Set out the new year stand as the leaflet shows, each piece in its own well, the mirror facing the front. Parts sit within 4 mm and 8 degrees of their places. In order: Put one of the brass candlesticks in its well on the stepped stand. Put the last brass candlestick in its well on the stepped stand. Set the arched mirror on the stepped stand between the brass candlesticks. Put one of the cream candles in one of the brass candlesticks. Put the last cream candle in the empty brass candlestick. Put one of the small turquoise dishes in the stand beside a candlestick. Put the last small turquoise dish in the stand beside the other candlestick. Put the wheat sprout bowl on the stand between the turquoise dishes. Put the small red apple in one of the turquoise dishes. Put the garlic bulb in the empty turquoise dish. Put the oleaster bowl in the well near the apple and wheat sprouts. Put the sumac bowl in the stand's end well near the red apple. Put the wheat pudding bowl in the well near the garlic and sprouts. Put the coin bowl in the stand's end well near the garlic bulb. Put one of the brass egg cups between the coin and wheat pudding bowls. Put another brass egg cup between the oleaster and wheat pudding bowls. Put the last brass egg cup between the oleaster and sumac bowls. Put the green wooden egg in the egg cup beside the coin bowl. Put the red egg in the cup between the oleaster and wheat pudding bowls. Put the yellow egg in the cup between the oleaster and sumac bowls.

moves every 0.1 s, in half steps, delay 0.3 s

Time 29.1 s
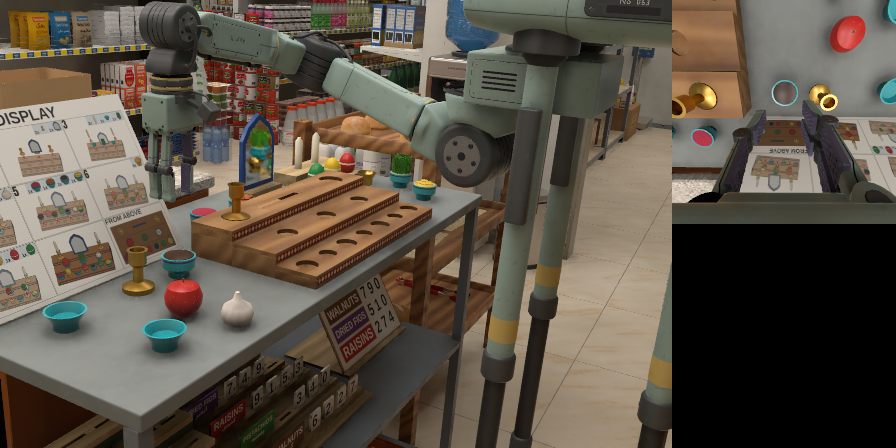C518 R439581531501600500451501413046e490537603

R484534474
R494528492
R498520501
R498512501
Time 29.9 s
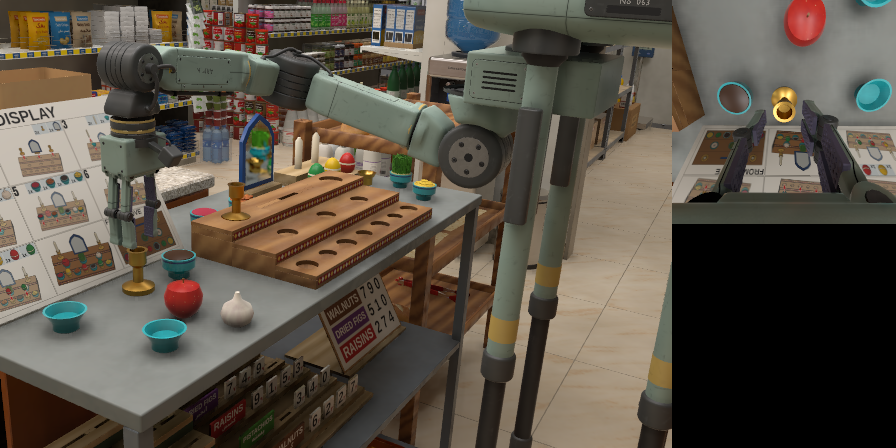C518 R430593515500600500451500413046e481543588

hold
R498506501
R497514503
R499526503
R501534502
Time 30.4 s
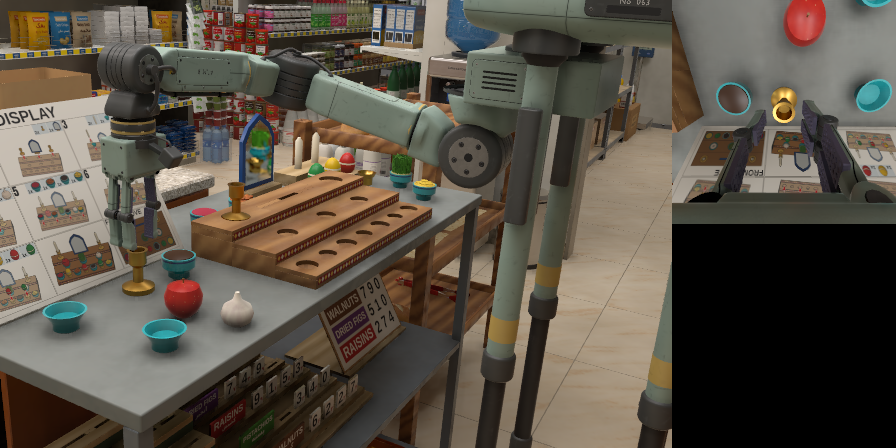C518 R430593515500600500451500413046e481543588

R500528500
R498520501
R500512500
hold
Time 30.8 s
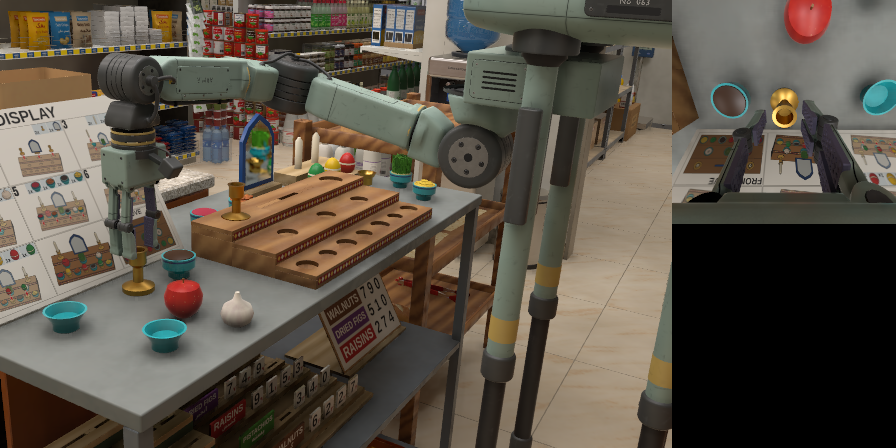C518 R430598515500600500451500413046e481546589

R500502500
hold
hold
hold
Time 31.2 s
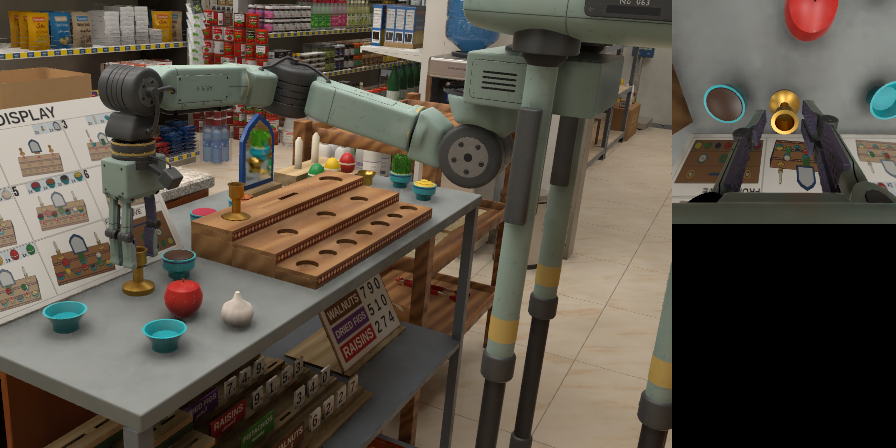C518 R430601515500600500451500413046e481547590

R500500500500500500479
hold
hold
hold
hold
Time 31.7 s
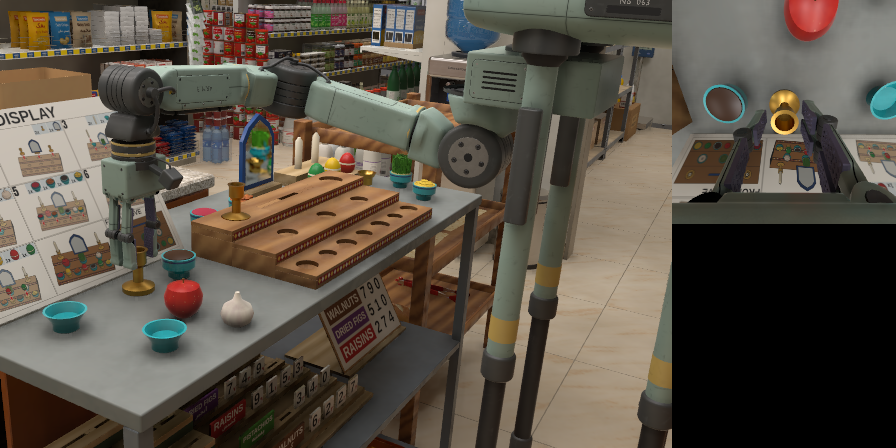C518 R429601515500600500451500413042e481547590

hold
hold
hold
R501492502
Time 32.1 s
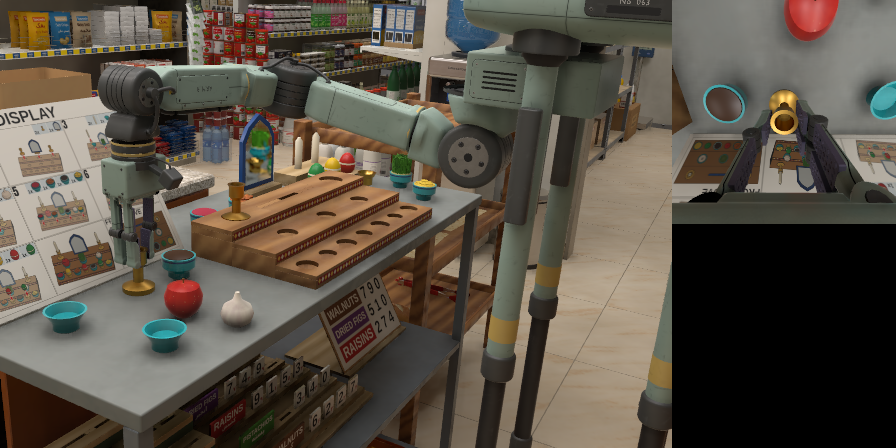C518 R429601515500600500451500413030e481547590

R501480502
R502460508500502500500
R505440520500506500500
R508432542500510500500
R513434567500516500500
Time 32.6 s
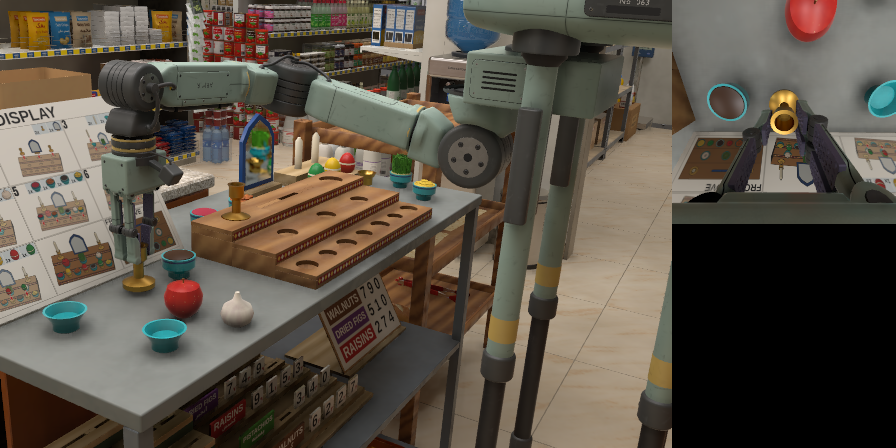C518 R430599516500600500451500413030e481546590

R518446587500520500500
R519460599499524498500
R521472605499526498500
R521482609502526499500
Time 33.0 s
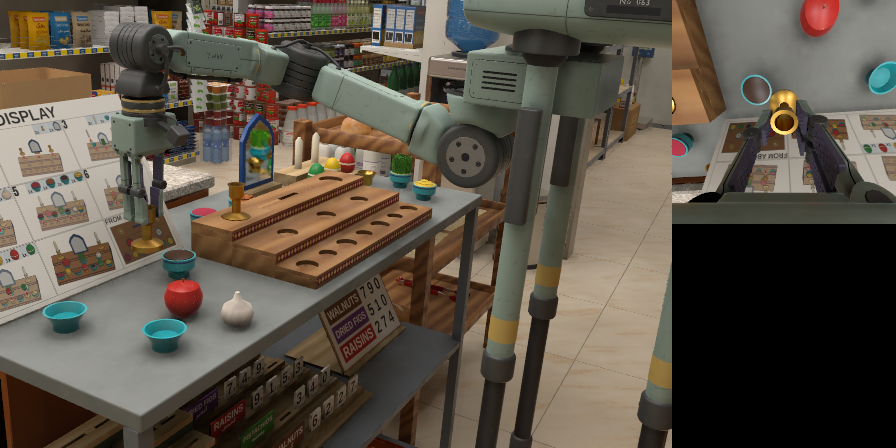C518 R432585526499600500443500418030e485540595

R525488612502526499500
R526492609501526497500
R528494610499526498500
R531496607500526500500
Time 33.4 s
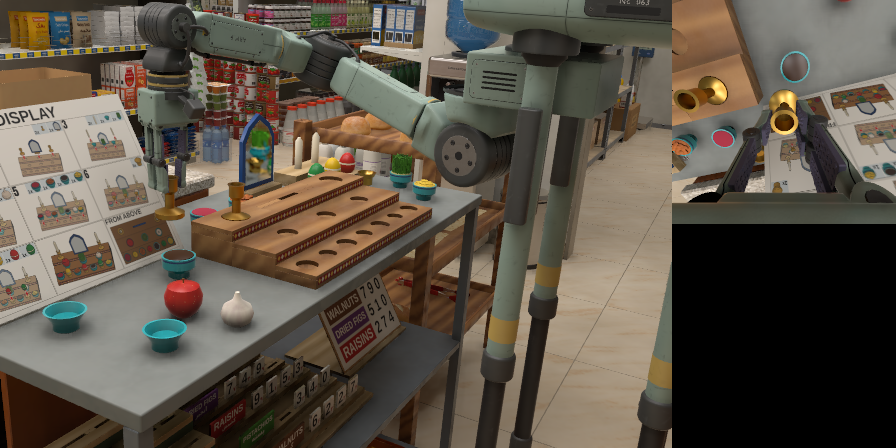C518 R436580549499600500429499430030e496536612

R538496606502526499500
R544494601502526499500
R550494600499526498500
R556496598499526498500
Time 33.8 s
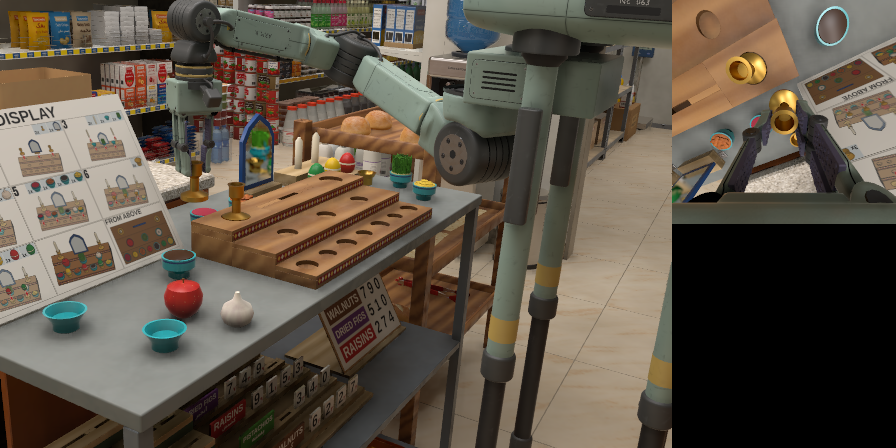C518 R443579572499600500417499445030e510536626

R561496595502526499500
R568494590502526499500
R573494588499528498500
R575494582499526498500
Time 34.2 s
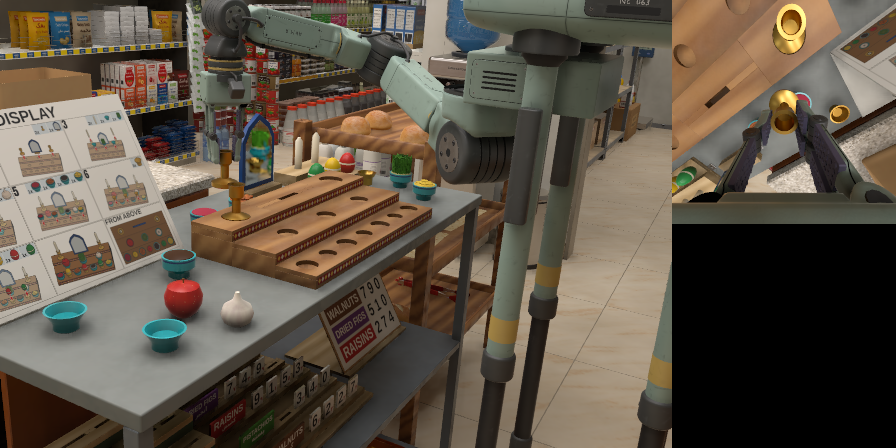C518 R453578593500600499408499462030e527537638

R579496576502526499500
R582496574502526499500e602500512
R584496574499526498500e604502507
R584496574499526498500e604502501
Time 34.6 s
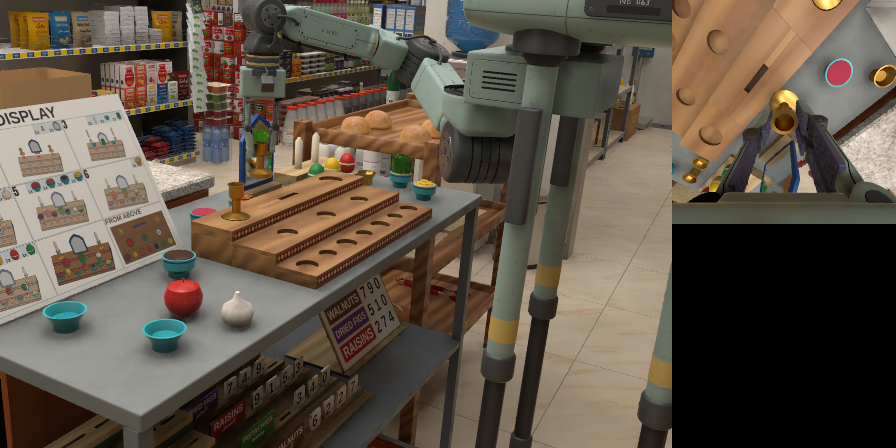C518 R469577611499600500402499480030e547538645

R585498571499526498500e608482486
R583500570499526498500e603480479
R573504563502524499500e582496482
R562510553502518499500e567510487
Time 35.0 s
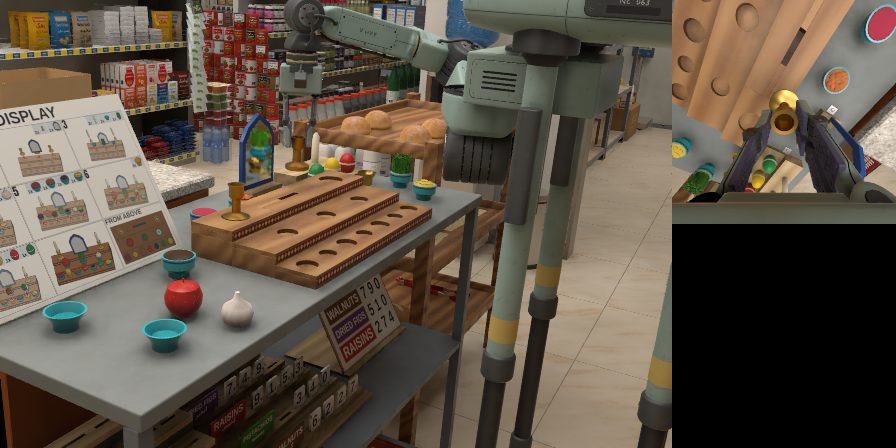C518 R487577627499600500400499500030e570539647

R540518534500512500500
R516522515
R503520503
R499512498
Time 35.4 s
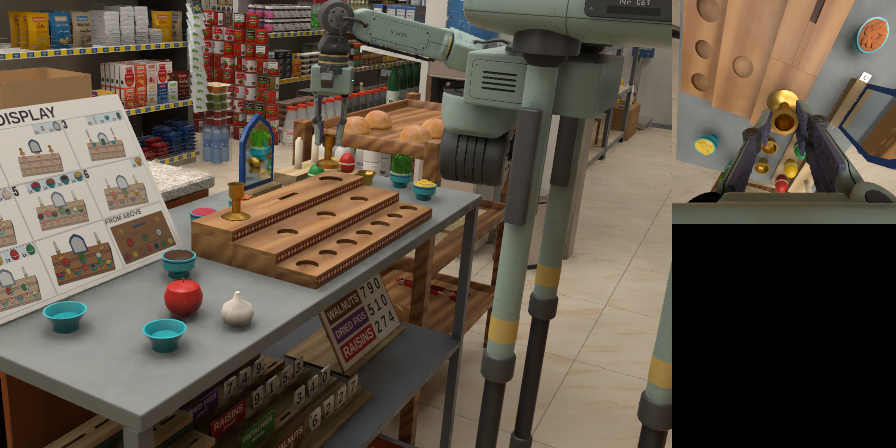C518 R502578639499600500401499515030e589538643

R500506500
hold
hold
hold
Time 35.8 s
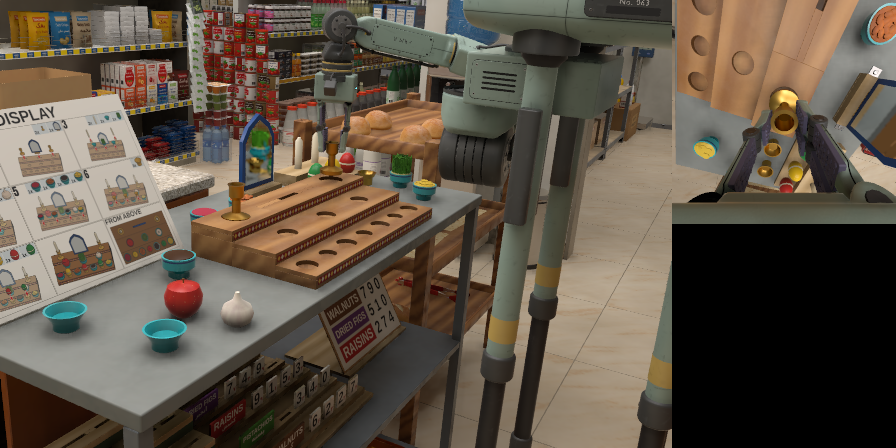C518 R503582640500600500401500516030e591540643

R499510498
R499520498
R500522500
R500516500
R500510500
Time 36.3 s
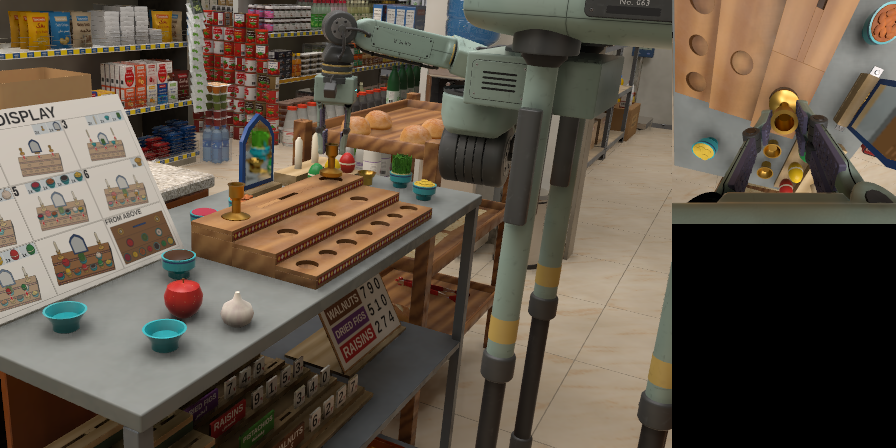C518 R503584640500600500401500516030e591541644

R500506500
hold
hold
hold
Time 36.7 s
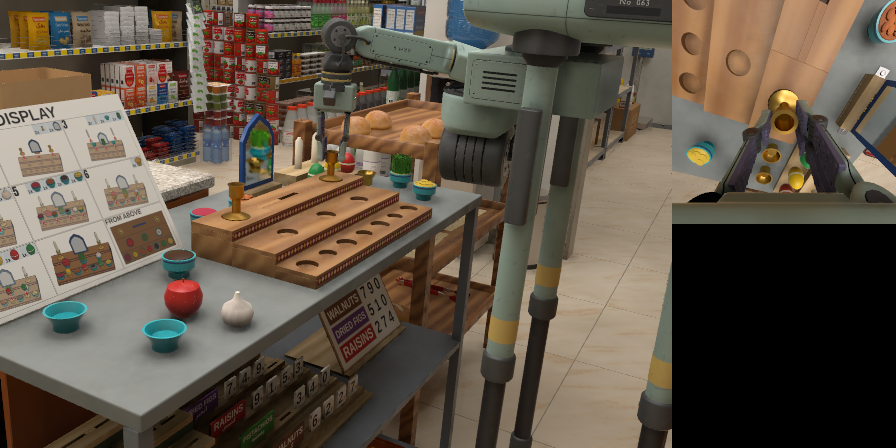C518 R503587640499600500401500516030e592543644

R500500500500500500510
hold
hold
hold
R500494500
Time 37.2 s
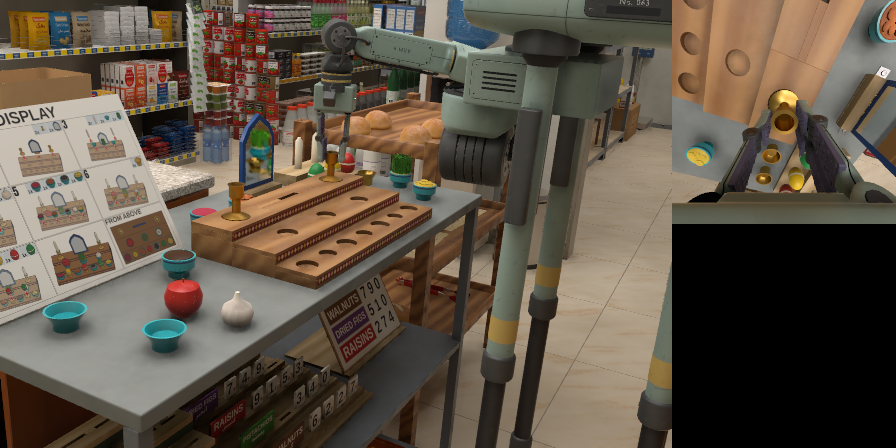C518 R503587640499600500401499516031e592543644

R500484500
R496466502
R486446504502504499500
R468434508500508500500
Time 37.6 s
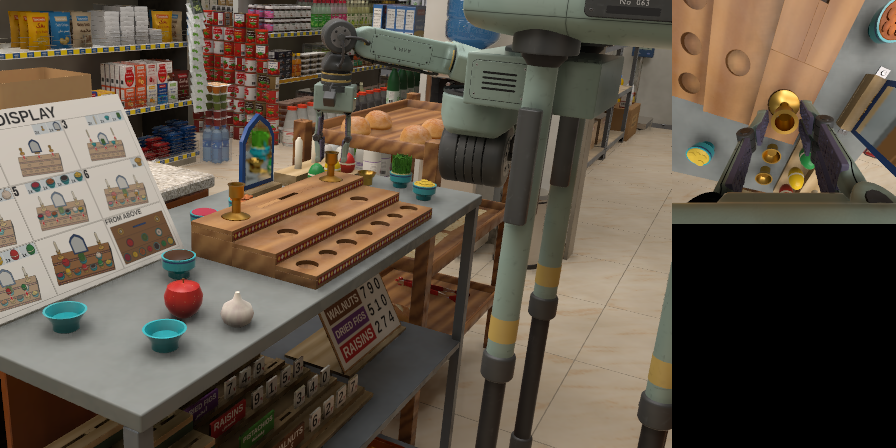C518 R503587640499600500401500516040e592543644

R449432514499512498500
R431440518499516498500
R418452522502518499500
R408458525502520499500
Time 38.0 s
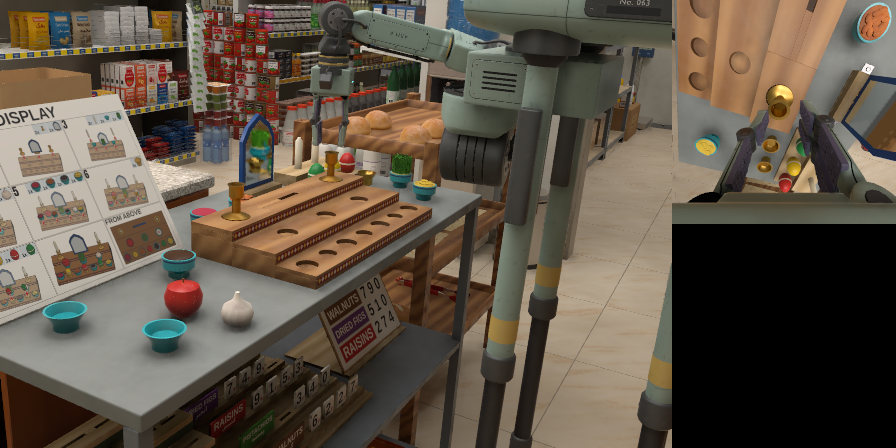C518 R500577641500600500402500519040e588537644

R407460527500522500500
R412464525501520502500
R416468523503520501500
R426480521503518501500
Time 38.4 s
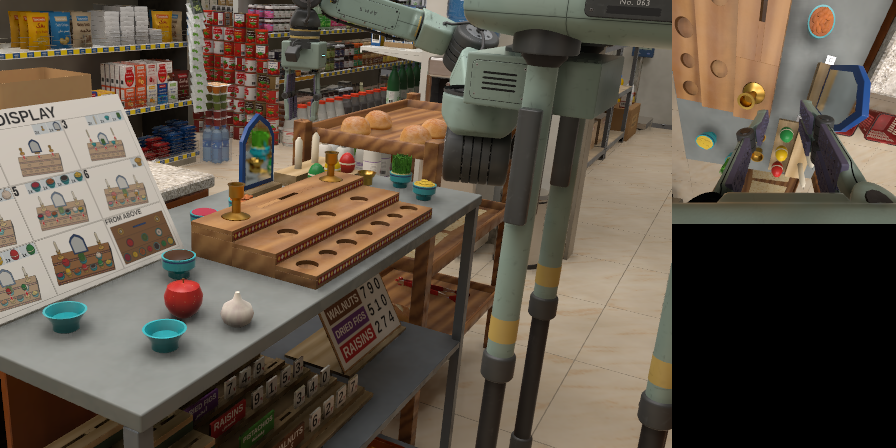C518 R483565645501600500405501532040e569529643

R444494517503514501500
R466510511503508501500
R485520505
R496522502
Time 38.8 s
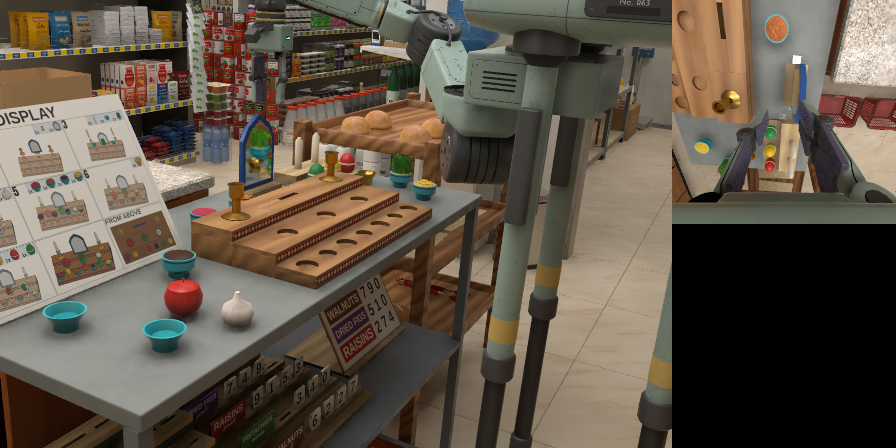C518 R465559650501600499411501545040e550526641

R501516502
R501508502
hold
hold
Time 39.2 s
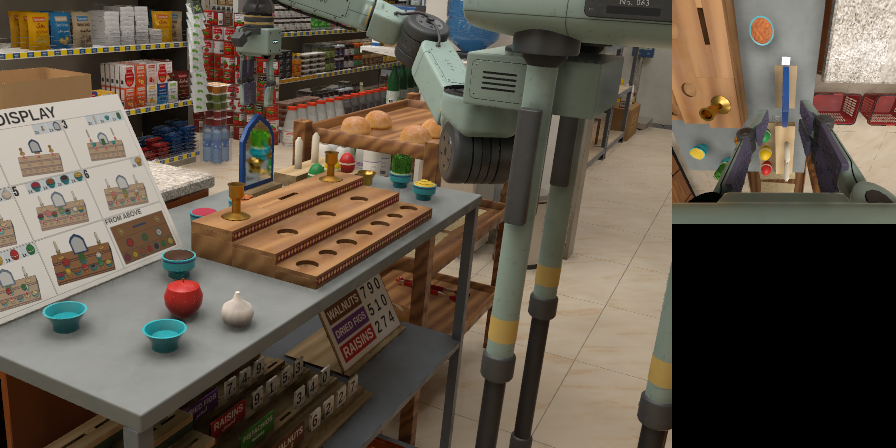C518 R461562651501600500412501548040e546527640

hold
R497512499
R497524499
R498540501
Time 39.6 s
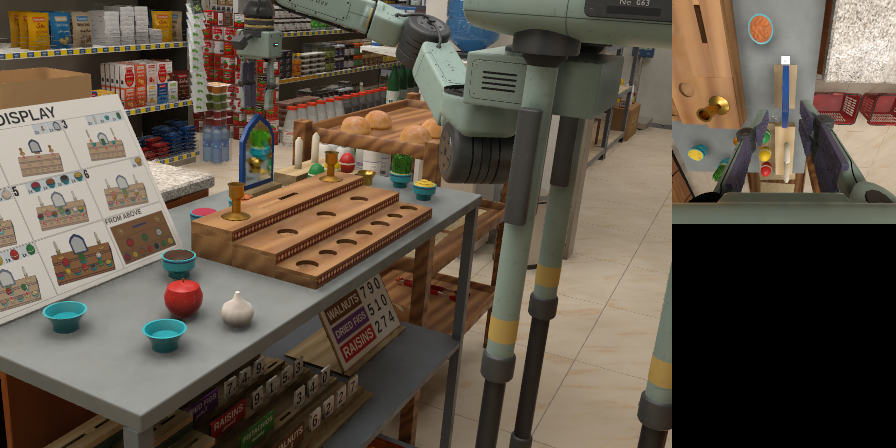C518 R461563652501600500412501548040e547527641

R500550500
R500546500
R500530500
R500516500
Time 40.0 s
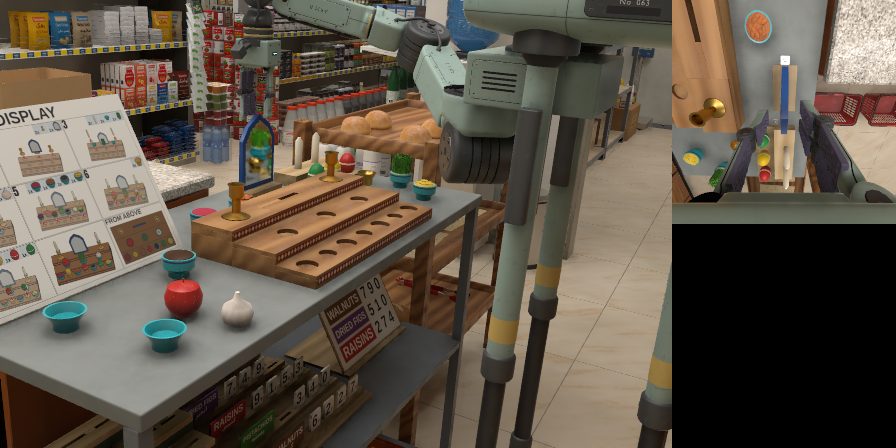C518 R461569652501600500412501548040e547529642

R502512499
hold
hold
hold
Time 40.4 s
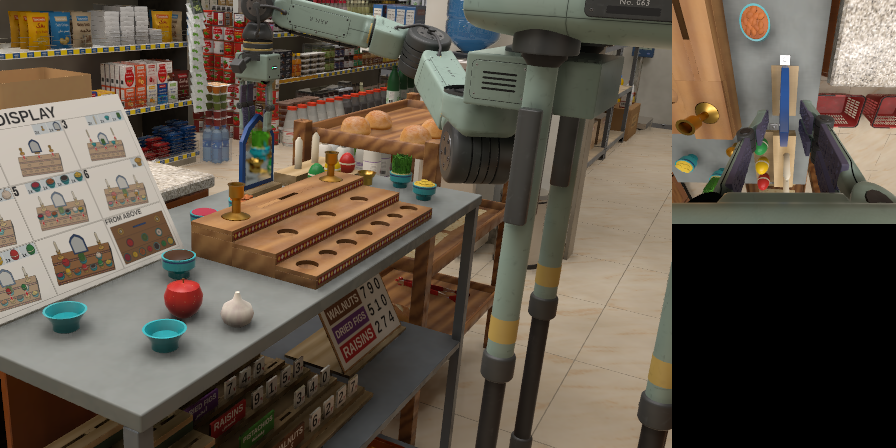C518 R461575652501600500412500548040e548533643

R500498500500500500467
hold
hold
hold
hold
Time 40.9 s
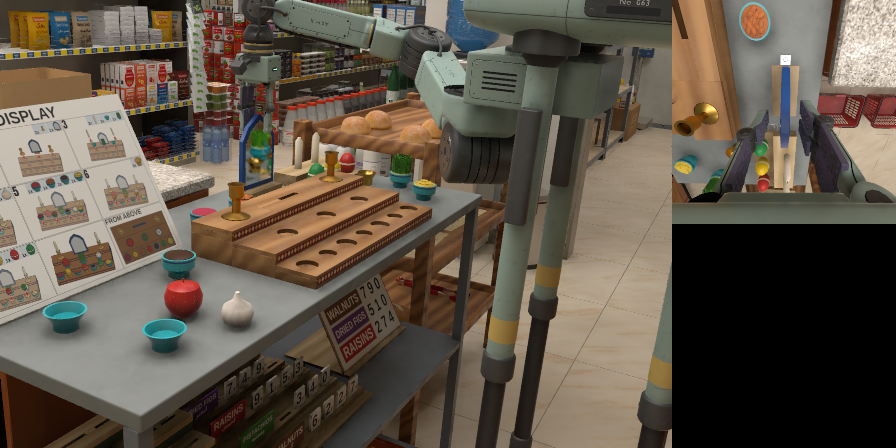C518 R461575652501600500412500548039e548533644

hold
hold
hold
R500500500500500500496
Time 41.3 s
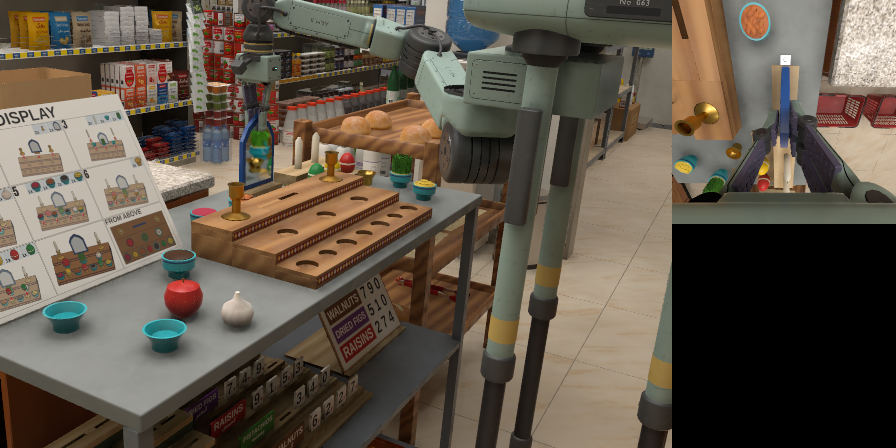C518 R461575652501600500412500548011e548533644

hold
R500496500
R499484498
R499470498
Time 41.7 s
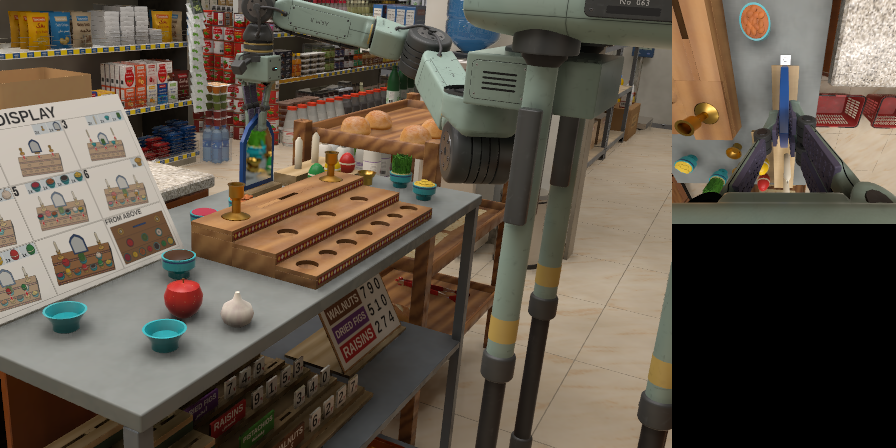C518 R461575652501600500412500548010e548533644

R500458496
R506456484
R515460467
R525466444e527472492
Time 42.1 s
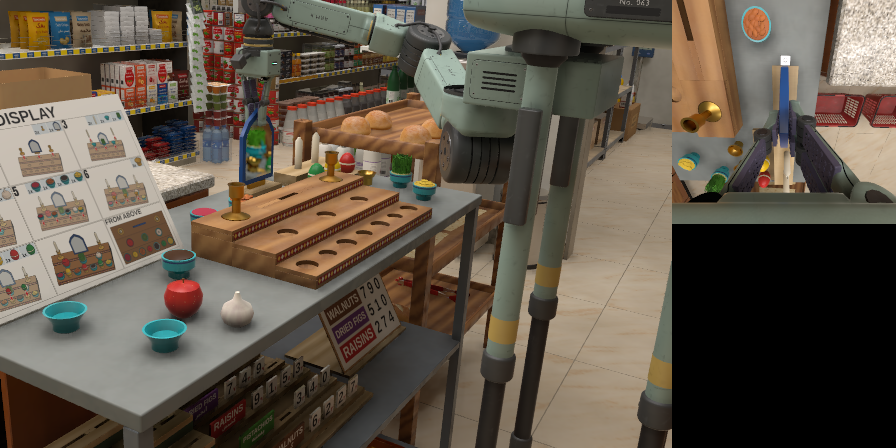C518 R461571651501600500412500548010e548532643

R534468425e535470490
R537468413e535470490
R540470409e533472489
R539472407e523490496
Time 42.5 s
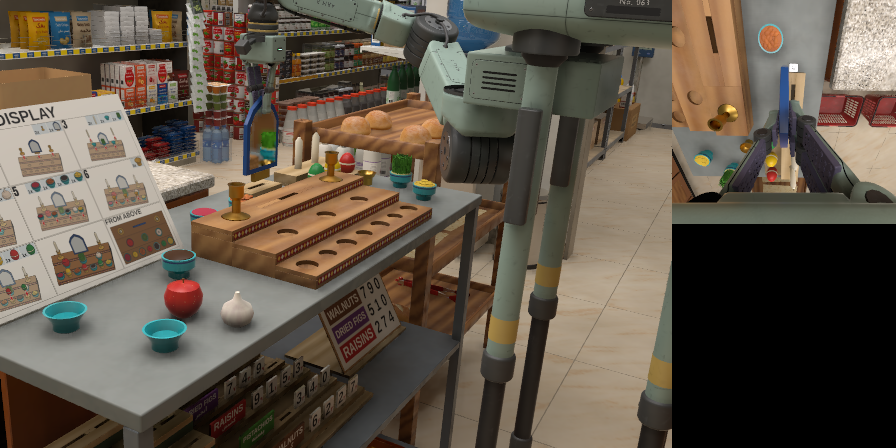C518 R464563643500600501412500548010e551527641

R541472407e512504503
R538474410
R537478413
R535486422
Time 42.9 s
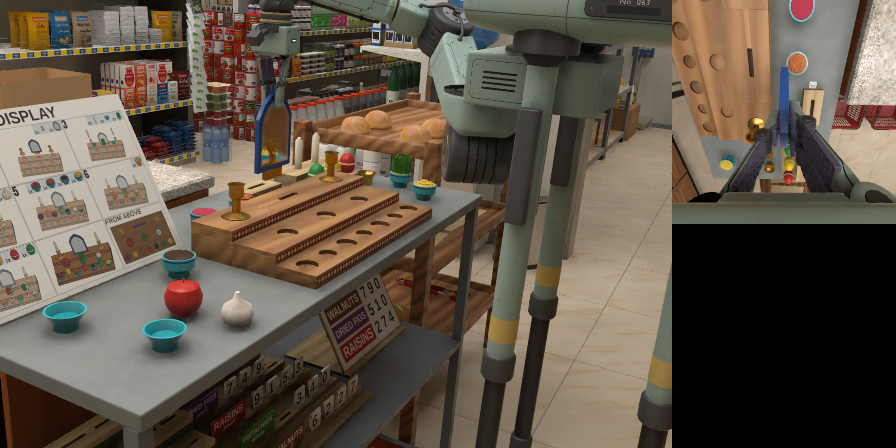C518 R473557623500600501412499548010e558522639

R527496439
R516508462
R507516481
R502518495
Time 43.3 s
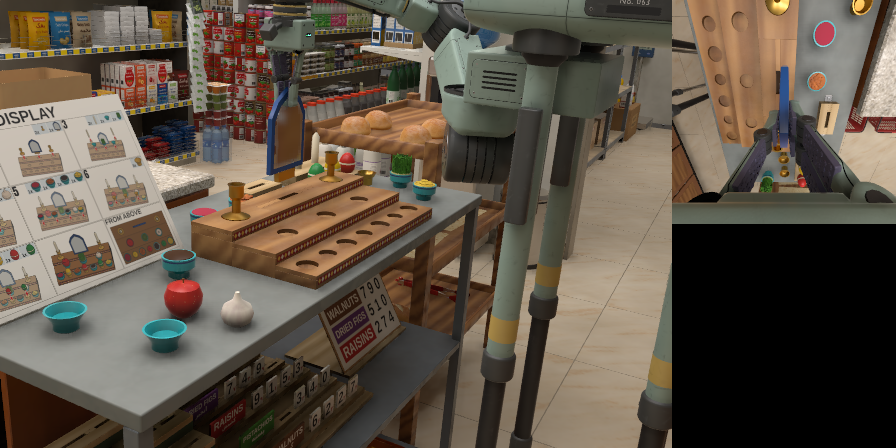C518 R480554606500600501412500548010e560519638

R500514500
R498508501
hold
hold
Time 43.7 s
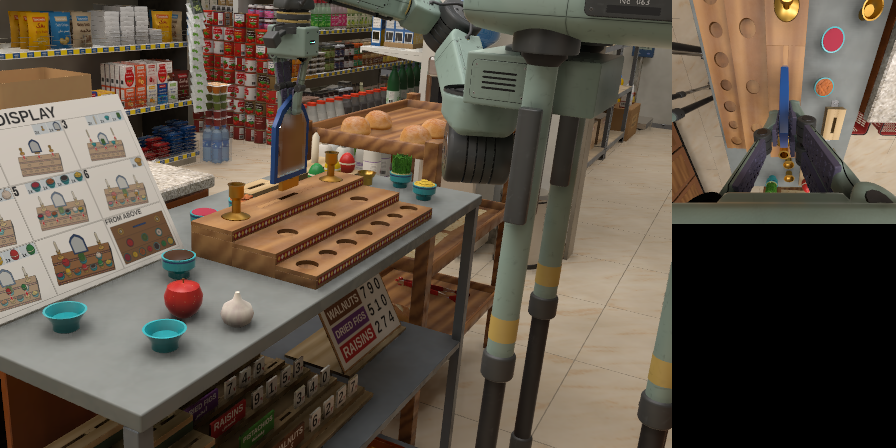C518 R482557603501600500412500548010e561520639

hold
R500508500
R500520500
R499528503
R500526500
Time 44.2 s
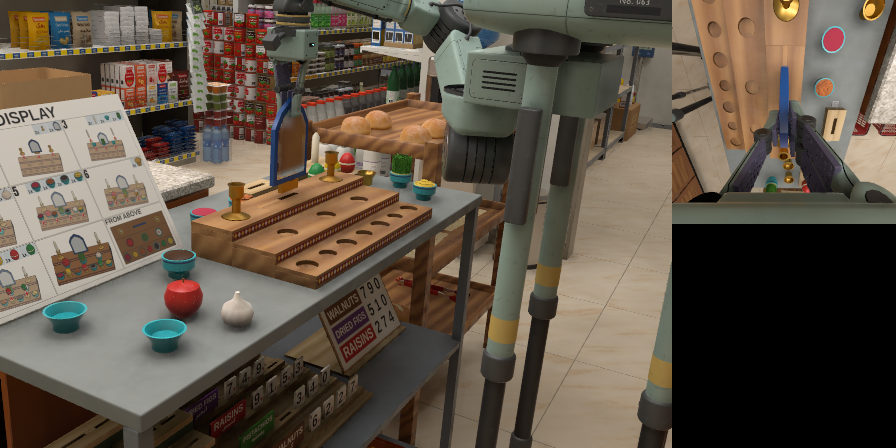C518 R482558603501600500412500548010e561520639

R500526500
R499532503
R500534504
R501534506
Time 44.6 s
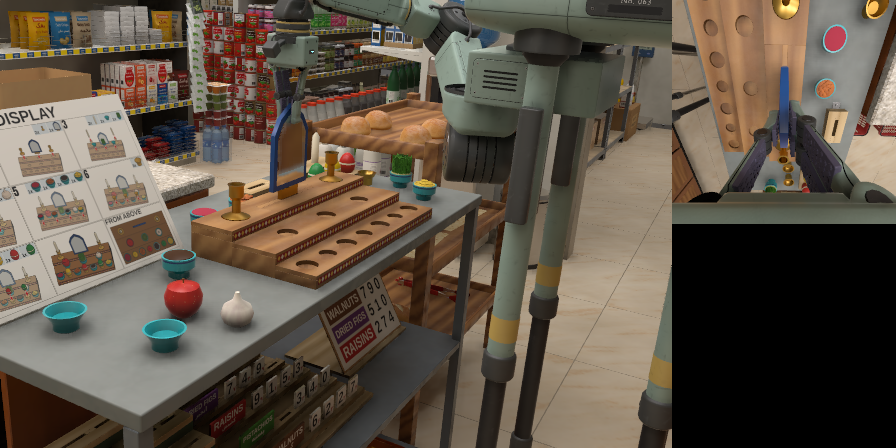C518 R482561602500600501412500548010e561521640

hold
hold
R500518504
R500510504
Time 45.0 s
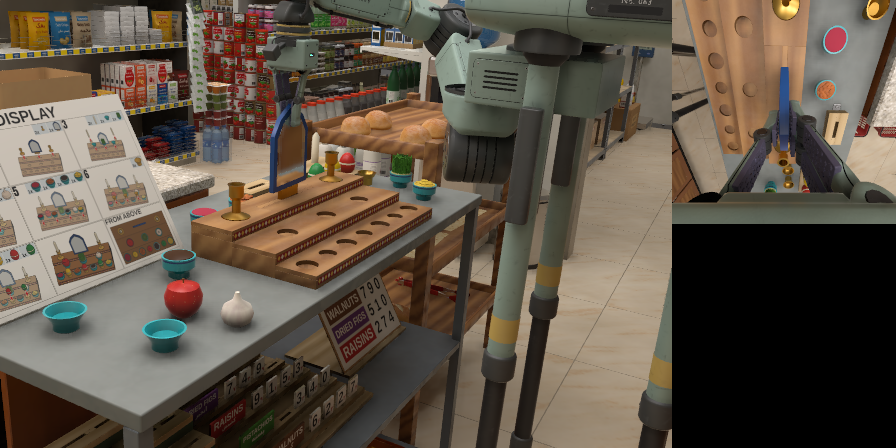C518 R482562602500600500412499548011e561522640

R500500504
R502494504
R501492502
hold
hold
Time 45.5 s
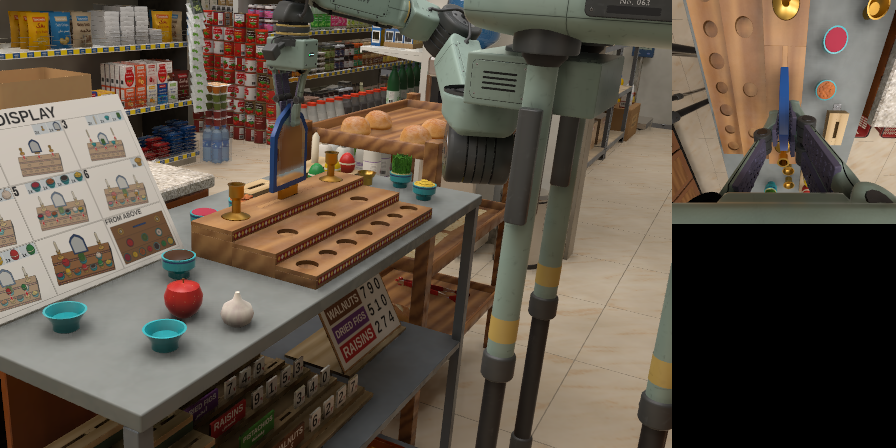C518 R481562603500600499412500548010e561522640

hold
R502494499496502502500
R502492499495504502500
R500494500496504502500
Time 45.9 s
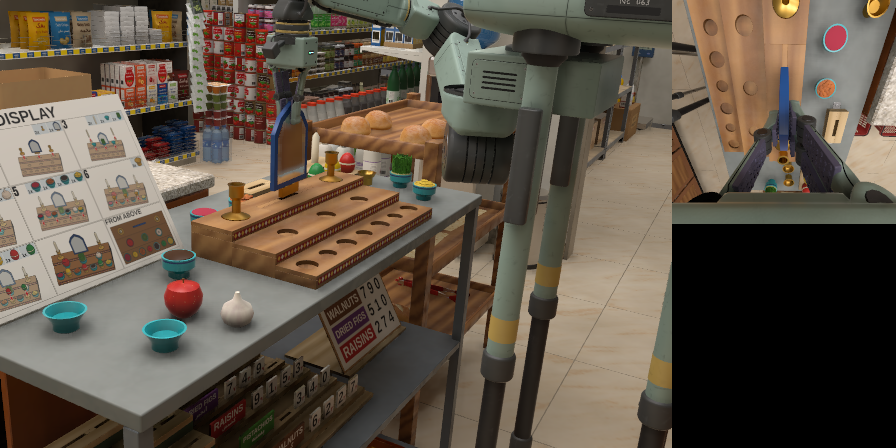C518 R481561603501600500412500548010e561522640

hold
hold
hold
R500506500
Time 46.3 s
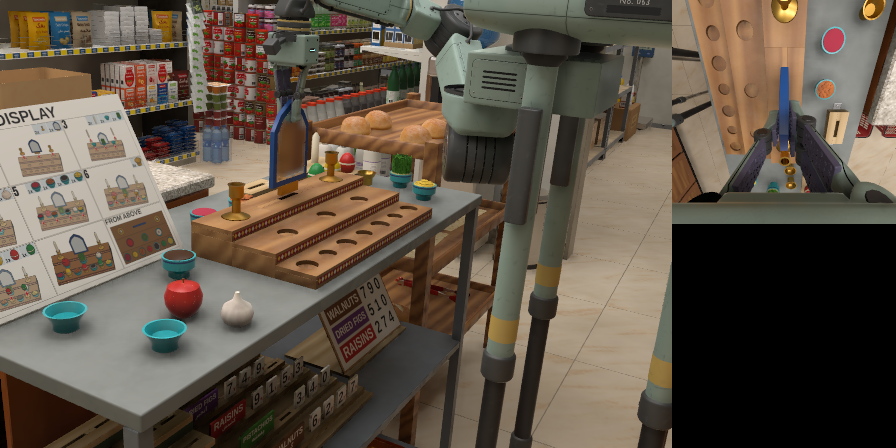C518 R482560603499600498413501550010e562522640

R500516500
R500520500
R502518499
R502516499
R500514500
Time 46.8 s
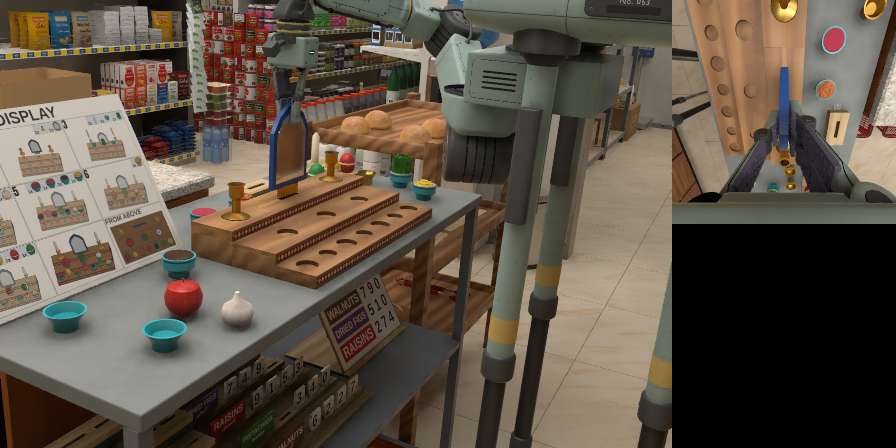C518 R481562603500600498413501550010e562523640

R498510501
R500508500
hold
hold
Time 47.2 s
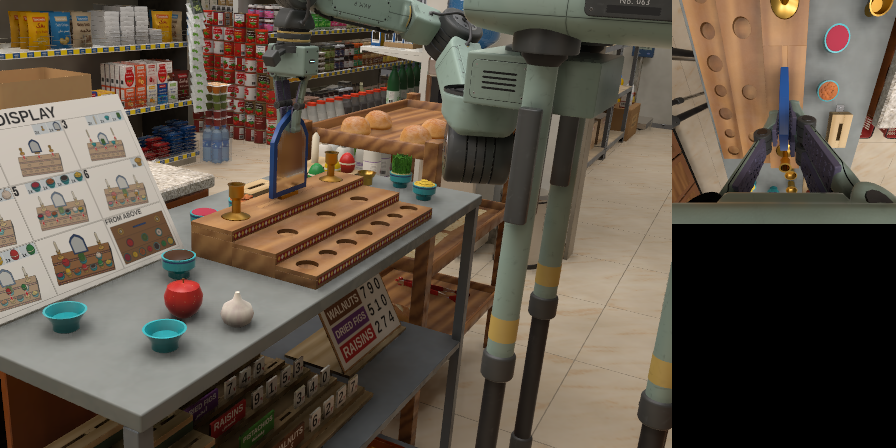C518 R482566603499600498413501550010e562524641

hold
R500500500500500500510
hold
hold
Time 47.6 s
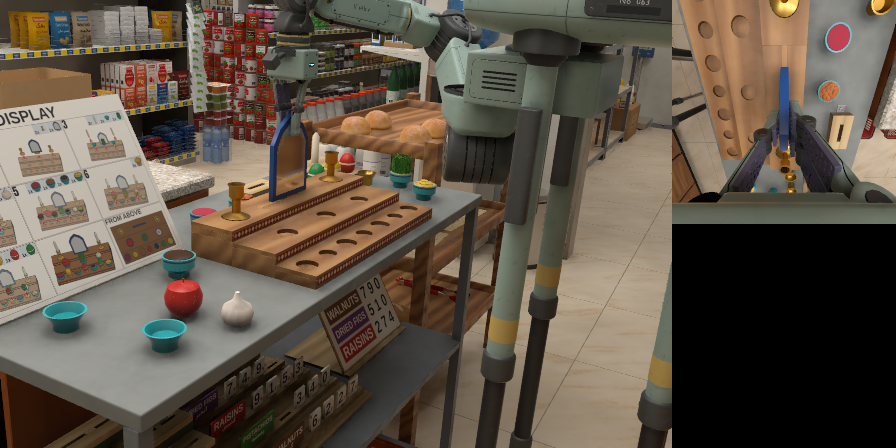C518 R482567603499600498413501550010e562525642

hold
hold
R500500500500500500492
hold
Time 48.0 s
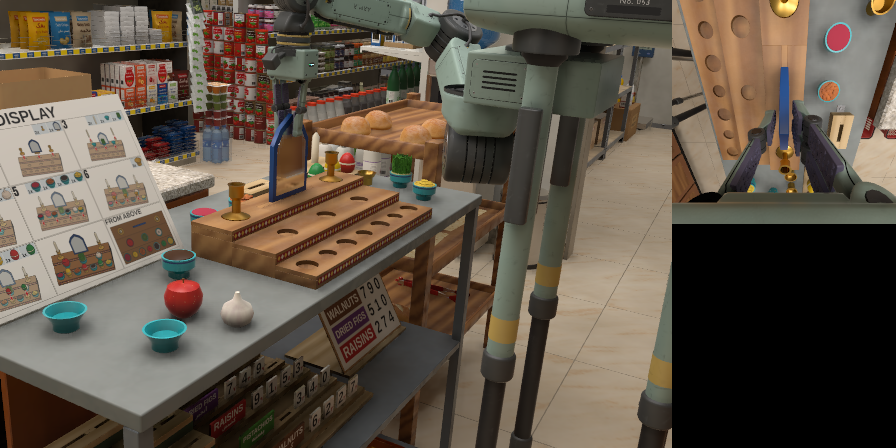C518 R482567603499600498413501550021e562525642

hold
hold
hold
R500500500500500500520
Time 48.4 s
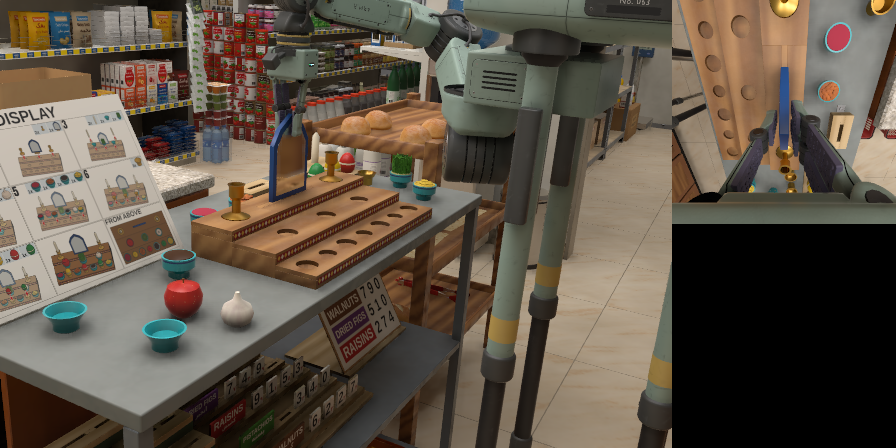C518 R482567603499600498413501550014e562525642

hold
hold
hold
hold
hold
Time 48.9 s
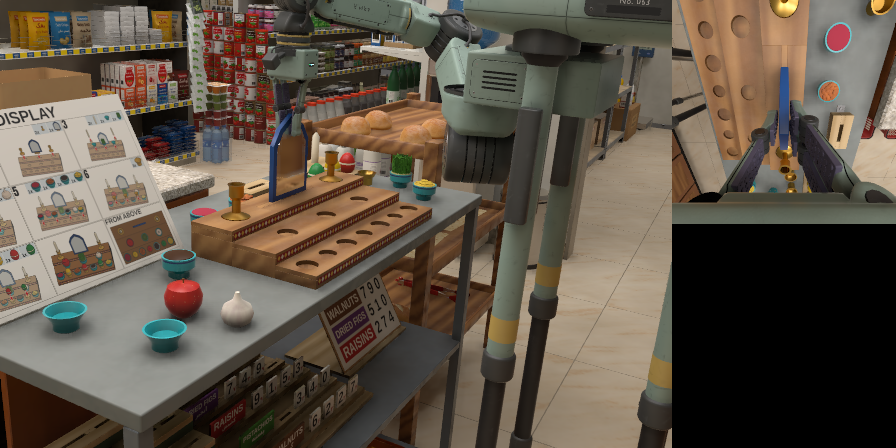C518 R482567603499600498413501550018e562525642

R500494500
R500482500
R501460502
R502434504
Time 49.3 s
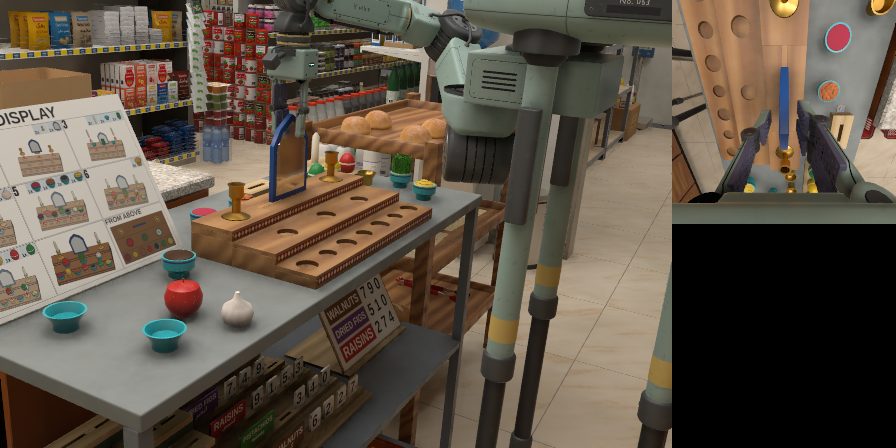C518 R482567603499600498413501550033e562525642

R504424514
R509428529e509476485
R514450549e519490493
R519474566e526506504
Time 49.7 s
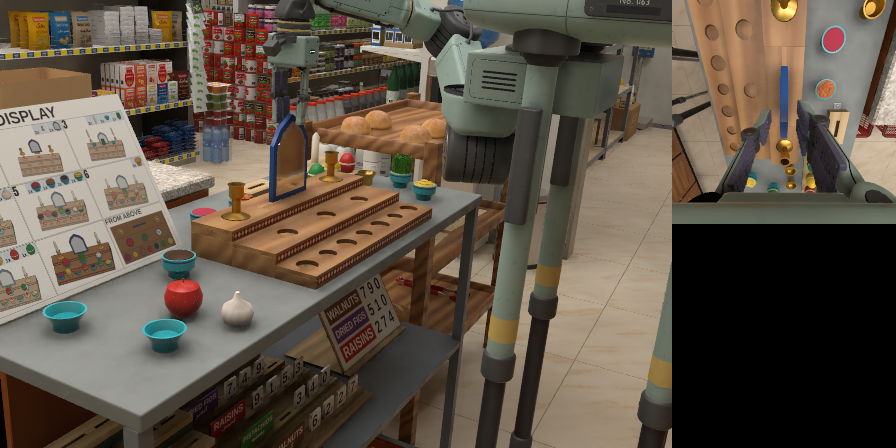C518 R482559603499600498413501550033e562522640

R523502580e533522514
R527520593e539532517
R532528604e541538517
R532532604e540538515
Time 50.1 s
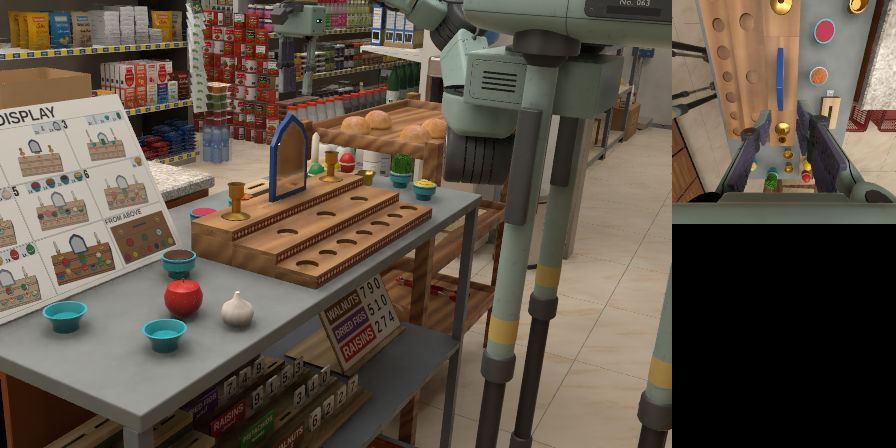C518 R485547612499600498413500550033e565520639

R530532605
R528532604e534514502
R524532606e531500495
R519532608504500498500
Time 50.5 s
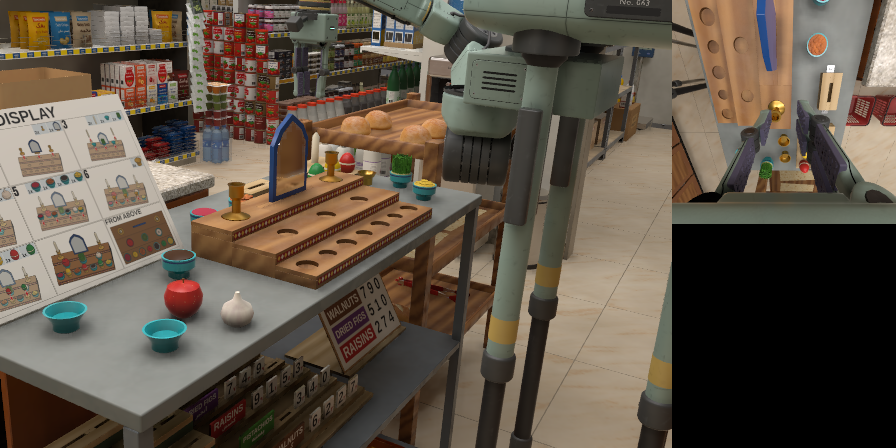C518 R491553633499600497413501550033e574528642

R510532608
R500534610
R493532609503498501500
R487532607
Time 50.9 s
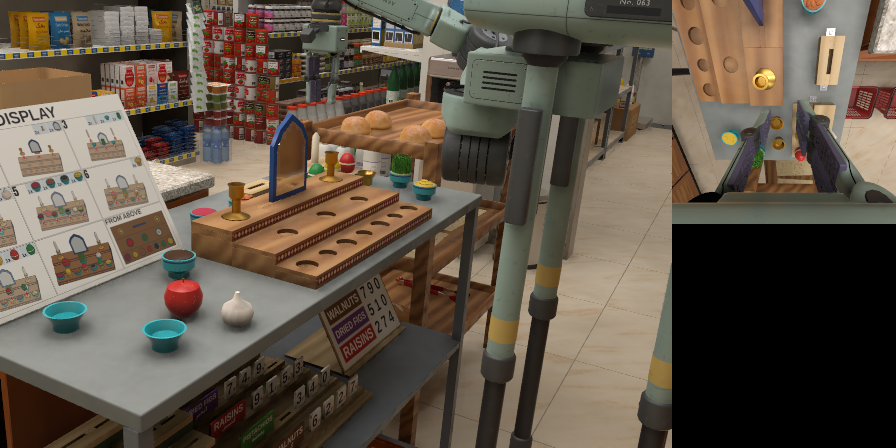C518 R496559656500600497413501550033e579531643

R485532612
R486532610504500500500
R485534606
R485534606
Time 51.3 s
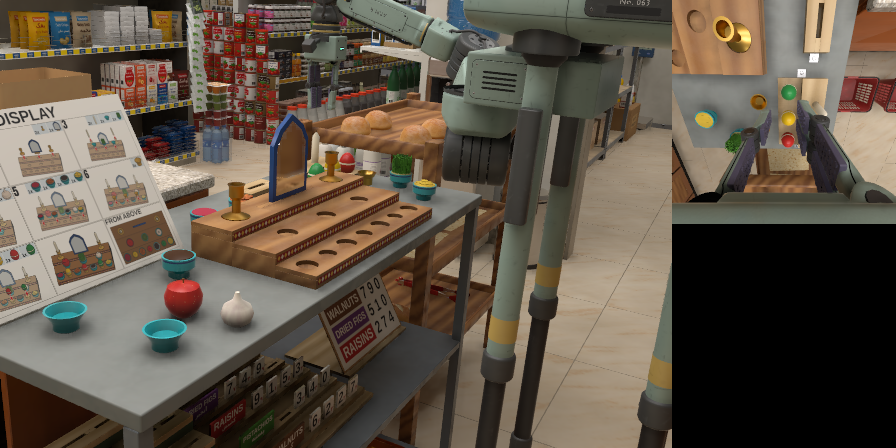C518 R495566679500600497413501549033e573536646

R485536593
R490536569
R493534543
R494528520
